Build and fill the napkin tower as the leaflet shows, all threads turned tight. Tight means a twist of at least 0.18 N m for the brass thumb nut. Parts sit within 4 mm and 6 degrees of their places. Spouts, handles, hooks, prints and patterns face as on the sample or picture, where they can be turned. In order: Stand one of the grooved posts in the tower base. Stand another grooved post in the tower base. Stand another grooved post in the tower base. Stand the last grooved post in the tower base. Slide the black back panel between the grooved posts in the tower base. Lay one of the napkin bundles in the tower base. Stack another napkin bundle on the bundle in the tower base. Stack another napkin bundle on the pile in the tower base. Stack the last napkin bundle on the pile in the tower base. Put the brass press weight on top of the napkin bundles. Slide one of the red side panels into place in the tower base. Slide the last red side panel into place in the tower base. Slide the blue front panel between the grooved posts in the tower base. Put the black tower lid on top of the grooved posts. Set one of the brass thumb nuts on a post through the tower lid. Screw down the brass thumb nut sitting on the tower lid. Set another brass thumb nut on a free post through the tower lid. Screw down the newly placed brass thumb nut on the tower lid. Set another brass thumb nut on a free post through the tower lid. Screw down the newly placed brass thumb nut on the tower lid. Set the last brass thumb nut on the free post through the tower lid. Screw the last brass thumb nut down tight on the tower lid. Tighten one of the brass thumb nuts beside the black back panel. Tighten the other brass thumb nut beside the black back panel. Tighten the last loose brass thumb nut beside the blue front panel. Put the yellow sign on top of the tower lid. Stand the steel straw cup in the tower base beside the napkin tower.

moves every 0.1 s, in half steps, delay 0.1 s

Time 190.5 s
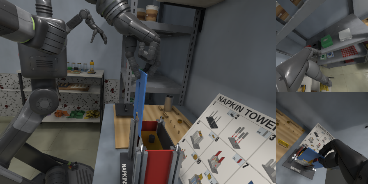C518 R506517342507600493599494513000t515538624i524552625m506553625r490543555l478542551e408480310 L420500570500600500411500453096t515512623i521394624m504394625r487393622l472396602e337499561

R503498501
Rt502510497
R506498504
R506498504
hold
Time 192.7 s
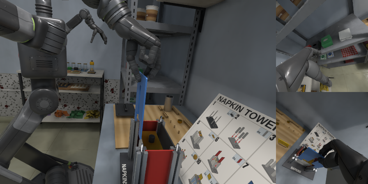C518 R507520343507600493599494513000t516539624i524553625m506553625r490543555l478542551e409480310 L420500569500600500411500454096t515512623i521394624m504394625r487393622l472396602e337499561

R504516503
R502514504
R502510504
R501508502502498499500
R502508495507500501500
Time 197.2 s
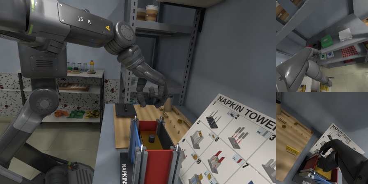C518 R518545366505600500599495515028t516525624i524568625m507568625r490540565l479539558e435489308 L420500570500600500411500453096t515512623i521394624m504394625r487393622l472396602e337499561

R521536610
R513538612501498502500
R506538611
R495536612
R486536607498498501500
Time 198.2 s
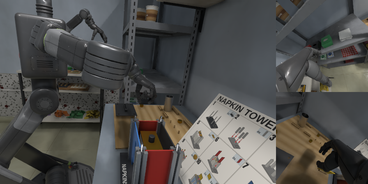C518 R514565424502600500599498516028t516525624i524568625m507568625r490540566l478539560e490517343 L420500570500600500411500453096t515512623i521394624m504394625r487393622l472396602e337499561

R442534596e547548608
R441532592
R439530588499498503500
R437530585
R442530578e508540601
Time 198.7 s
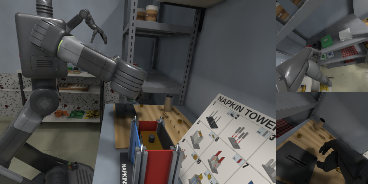C518 R498574449500600500598500518028t516525624i524568625m507568625r490540566l478539560e498530372 L420500570500600500411500454096t515512623i521394624m504394625r487393622l472396602e337499561

R460534551
R480536523
R494524505
hold
R501500497
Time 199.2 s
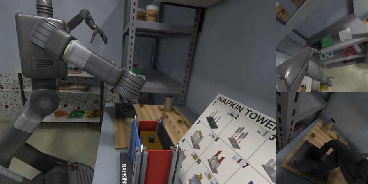C518 R491581458500600500598500518028t516525624i524568625m507568625r490540566l478539560e498535381 L420500570500600500411500453096t515512623i521394624m504394625r487393622l472396602e337499561

hold
hold
hold
hold
R502498495
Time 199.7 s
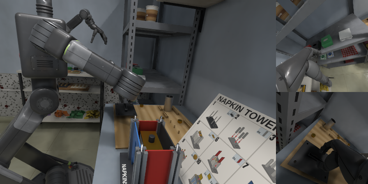C518 R491581458500600500598500518028t516525624i524568625m507568625r490540566l478539560e498535381 L420500570500600500411500453096t515512623i521394624m504394625r487393622l472396602e337499561

hold
hold
hold
R499510498501498502500
R498524496
R500534496
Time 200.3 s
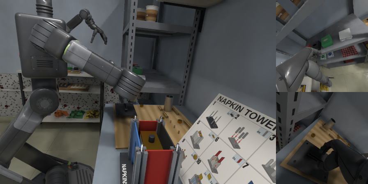C518 R491582458500600500598500518028t516525624i524568625m507568625r490540566l478539560e497536380 L420500570500600500411500454096t515512623i521394624m504394625r487393622l472396602e337499561

R501534497t499502500i500497500m500498500
R502528499t499504500i500495500m500496500
R500518500i500495500m500496500
R500508500t500504500i500494500m500496500
Rt500503500i500494500m500496500
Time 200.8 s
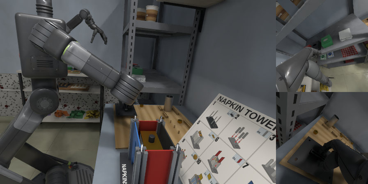C518 R491589458499600500598501519021t515528624i524564626m507565625r490540566l478539560e496538379 L420500570500600500411500454096t515512623i521394624m504394625r487393622l472396602e337499561

R501500497t500503500i500494500m500496500
Rt500503500i500494499m500495500
Rt500503500i500499499m500495500
Rt500499500m500495500
Ri499501500m500498500
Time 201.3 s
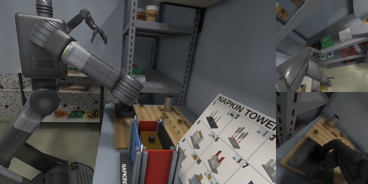C518 R491590458500600500598500519012t515531624i524558625m507559625r490540566l478539560e496539379 L420500570500600500411500453096t515512623i521394624m504394625r487393622l472396602e337499561

Rt501509498i499495499m499497498r500500499l501500499
Rt502519495i498491498m499494497r500500497l501500497
R502490499t503524491i498489496m499491495
R502474499t502522492i498489496r500500497e509486505
R501450497t502522492i498487495m499489495r500500497l500500498e512476507
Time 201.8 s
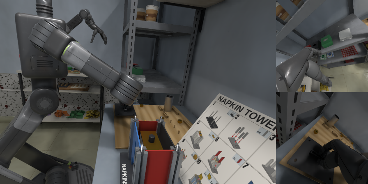C518 R490589458499600500598501519009t515533624i524557625m506557625r490540563l479539557e496538379 L420500570500600500411500454096t515512623i521394624m504394625r487393622l472396602e337499561

R504432494l500500498e515468504
R510414488r500500497l501501498e516462496
R518402478i497488496r500500497l501501498e517454485
R528400462500502500500e514446466
R540410446r500501497l500500498e508444445
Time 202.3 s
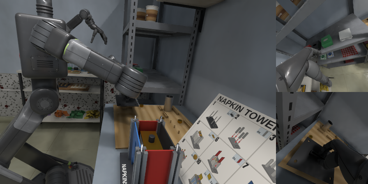C518 R493569455500600500598500518009t515533624i524556626m505557625r490540559l479540554e500527376 L420500570500600500411500453096t515512623i521394624m504394625r487393622l472396602e337499561

R549426433500502500500e498448423
R558442422e485452407
R559456417i497488495r499501499l500501499e473456395
R562468409
R558474406500502500500
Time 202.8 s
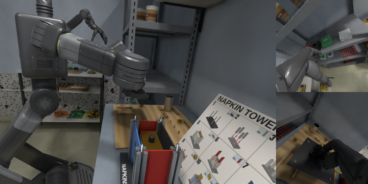C518 R505554439500600500598500517009t515533624i524557626m505557625r490541557l479541552e498517357 L420500570500600500411500454096t515512623i521394624m504394625r487393622l472396602e337499561

R557478403r500502499l500501499
R553480400
R546480399
R540480395500502500500
R534478394
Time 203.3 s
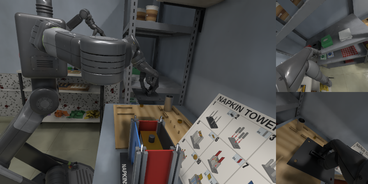C518 R519549414499600500599501517009t514533624i523557626m505557625r490543556l478542551e482508331 L420500570500600500411500454096t515512623i521394624m504394625r487393622l472396602e337499561

R527478393
R520478392500502500500
R514480393
R508480391e408466459
R502480392
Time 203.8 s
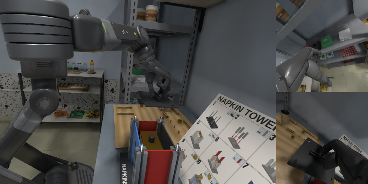C518 R525543383499600500599501515009t514533624i523557626m505557625r490543556l478542551e455495312 L420500569500600500411500454096t515512623i521394624m504394625r487393622l472396602e337499561

R498480392500502500500
R493480392
R491480391
R491490397e428488491
R491510406498502501500
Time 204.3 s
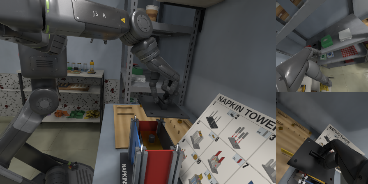C518 R524539357499600501599501514009t514533624i523557626m505557625r490543556l478542551e436489308 L420500569500600500411500454096t515512623i521394624m504394625r487393622l472396602e337499561

R494528434
R496538464
R499532489
R502516499
R501504502
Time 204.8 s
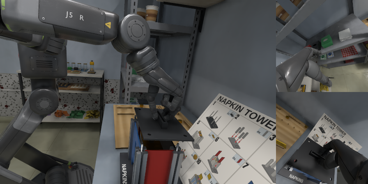C518 R522545342499600500599501513009t514533624i523557626m505557625r490543556l478542551e428488307 L420500569500600500411500453096t515512623i521394624m504394625r487393622l472396602e337499561

hold
hold
hold
Rt501522492i498487494
R503498505
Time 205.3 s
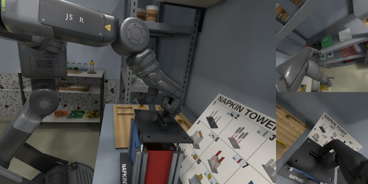C518 R522546342499600500599501513009t514533624i523556626m505557625r490543556l478542551e428488307 L420500569500600500411500454096t515512623i521394624m504394625r487393622l472396602e337499561

hold
R503498505
hold
hold
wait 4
R493502499501506497500
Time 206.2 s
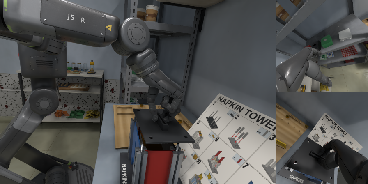C518 R522546343499600500599501513008t513533624i523556625m505557625r490543556l478542551e428488307 L420500569500600500411500454096t515512623i521394624m504394625r487393622l472396602e337499561

R485506496501512497500t504522492
R483510497502510499500
R488514499502506499500
R496516500
R500516500
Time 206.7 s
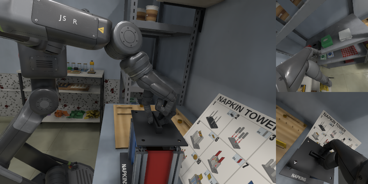C518 R519548342501600501600499507009t514533624i523556625m505557625r490543556l478542551e424487307 L420500569500600500411500454096t515512623i521394624m504394625r487393622l472396602e337499561

R503510501
hold
hold
R501498502
hold
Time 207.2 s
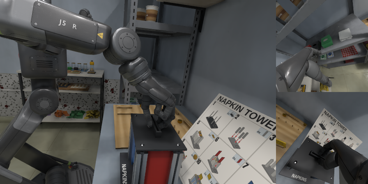C518 R519550342501600501600499507009t514533624i523556625m505557625r490543556l478542551e425487307 L420500569500600500411500453096t515512623i521394624m504394625r487393622l472396602e337499561

hold
R501504502
R501510502
R501512502
R503510501
R503506501
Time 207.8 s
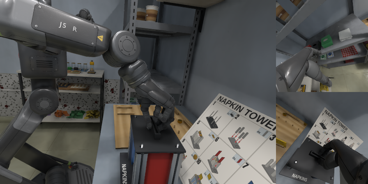C518 R519552342501600501600499507009t514533624i523556625m505557625r490543556l478542551e425488307 L420500569500600500411500454096t515512623i521394624m504394625r487393622l472396602e337499561

hold
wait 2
Rt502511497i499493498m500495498
R501496502t499500500i500499500m500499500
Rt500499500i500501500m500501500
R501492502t500499500i500502500m500502500
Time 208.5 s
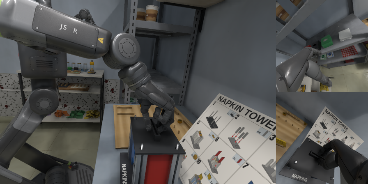C518 R519553342501600501600499507012t513530625i524557626m505558626r490543556l478542551e425488307 L420500569500600500411500454096t515512623i521394624m504394625r487393622l472396602e337499561

R501476502t500499499i500503499m500502499
R503458505t500502500i500499500m500499500
R505444520t500496500i500506500m500506500r500499501l500499501e502506499
R509444540t501491500i500512500m500512500r500498504l500498504
R515474571i500513500m501513500l500499503
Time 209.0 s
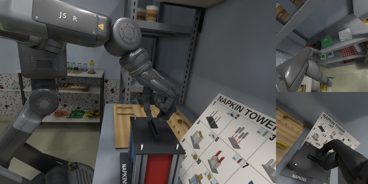C518 R520542346501600501600499507022t514527624i524563625m505564625r490542557l478541552e426488307 L420500569500600500411500453096t515512623i521394624m504394625r487393622l472396602e337499561

R520510595i500509500r500498506l501498505
R526536606r500500504l500500503
R529542604r500500504l500500503
R535546601r500500502l500500502
R539548597498498501500r500500502
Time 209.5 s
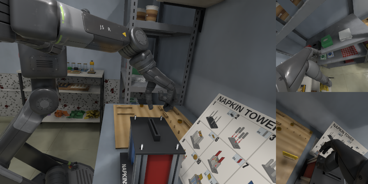C518 R526550371501600501600499507036t514521624i524572625m506573625r490541564l478540557e448493310 L420500569500600500411500453096t515512623i521394624m504394625r487393622l472396602e337499561

R549550590r500500502
R559552582l501500501
R571552572r500499501
R581552560
R590552547l500499501
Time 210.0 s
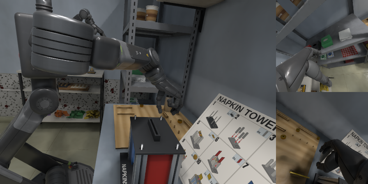C518 R539562390500600500600500508036t514521624i524572625m506573625r490540566l479540559e469503320 L420500570500600500411500454096t515512623i521394624m504394625r487393622l472396602e337499561

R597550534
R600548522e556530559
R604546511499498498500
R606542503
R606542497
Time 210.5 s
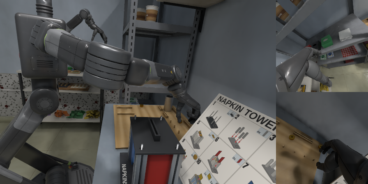C518 R564575397499600500600501508036t514521624i524572625m506573625r490540566l478539560e485513336 L420500570500600500411500453096t515512623i521394624m504394625r487393622l472396602e337499561

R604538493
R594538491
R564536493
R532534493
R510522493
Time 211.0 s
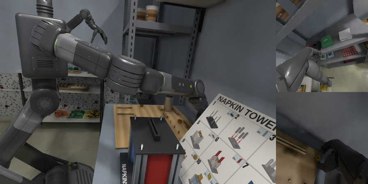C518 R586586396499600500600501508036t514521624i524572625m506573625r490540566l478539560e496521355 L421500570500600500411500453096t515512623i521394624m504394625r487393622l472396602e337499561

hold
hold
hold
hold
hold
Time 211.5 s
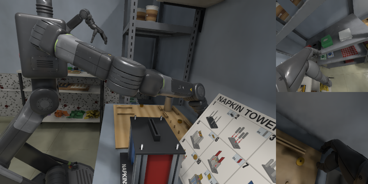C518 R586588396500600500600500508036t514521624i524572625m506573625r490540566l478539560e495522355 L420500570500600500411500453096t515512623i521394624m504394625r487393622l472396602e337499561

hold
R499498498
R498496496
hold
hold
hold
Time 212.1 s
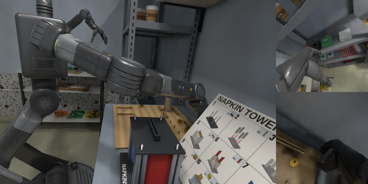C518 R586587395500600500600500508036t514521624i524572625m506573625r490540566l478539560e495521354 L420500570500600500411500454096t515512623i521394624m504394625r487393622l472396602e337499561

R496488504500512500500
R493480508500526500500
R487480515500536500500
R484488521500540500500e511492517
R481494525500540500500
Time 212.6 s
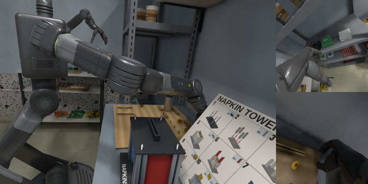C518 R584584398500600500599500489036t514521624i524572625m506573625r490540566l478539560e496520356 L420500570500600500411500453096t515512623i521394624m504394625r487393622l472396602e337499561

R478496524500540500500
R477498525501540502500
R478498524500540500500
R479498526500538500500
R478498527500538500500
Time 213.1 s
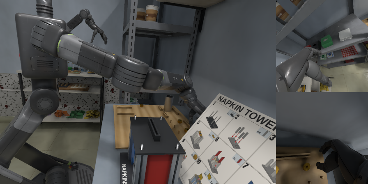C518 R580584403500600500591500458036t514521624i524572625m506573625r490540566l478539560e498521361 L420500570500600500411500453096t515512623i521394624m504394625r487393622l472396602e337499561

R478498524501538502500
R478498524501540502500
R480500523500540500500
R481504521498538501500
R487514513498530501500
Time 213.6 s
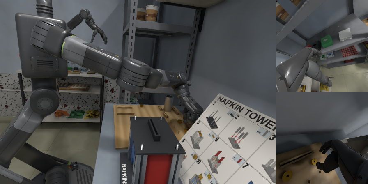C518 R574584411500600501569500427036t514521624i524572625m506573625r490540566l478539560e501524374 L420500570500600500411500453096t515512623i521394624m504394625r487393622l472396602e337499561

R492522506500520500500
R496518502500510500500
R499508498
hold
hold
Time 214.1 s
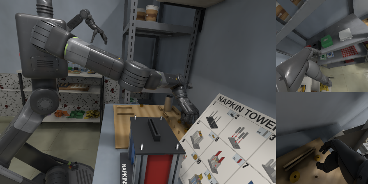C518 R572587412500600500559500419036t514521624i524572625m506573625r490540566l478539560e501526378 L420500570500600500411500454096t515512623i521394624m504394625r487393622l472396602e337499561

hold
R499514498
R501528497t501502500i500498500m500497500
R501532497t501505500i500496500m500495500
R500522500i500496500m500495500e500502509
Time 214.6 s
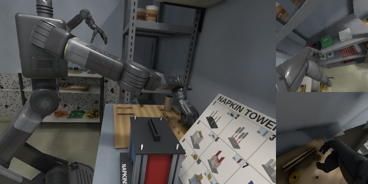C518 R572590412500600500559500419035t515521624i524572625m506572625r490540566l478539560e501527379 L420500570500600500411500453096t515512623i521394624m504394625r487393622l472396602e337499561

R500512500t500504500i500496500m500495500
R499502498t500503500i500496500m500495500
Rt500503500i500496500m500495500
Rt500504500i500496500m500494500
Ri500496500m500494499
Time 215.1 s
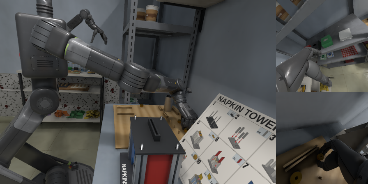C518 R572594412500600500559500419022t515527624i524565625m506564626r490540566l478539560e500527380 L420500570500600500411500454096t515512623i521394624m504394625r487393622l472396602e337499561

Rt500499500i500495500m500500499
Rt500501500i499500500m500498499
Rt500509498i499498499m500495498r500500499l500500499
Rt501515496i499496498m500493498r500500497l501500497
R499490498
